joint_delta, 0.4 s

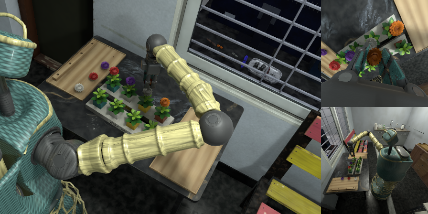R joints 132 53 57 118 112 81 -71, 627 -237 253, 1 1 -100, -80 -61 -2, 34. Torso joints 533. Base. Camera -382 -664 1428, 60 20 -77, 48 -86 15

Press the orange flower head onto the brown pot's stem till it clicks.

R540622463571461544471498 B500500500
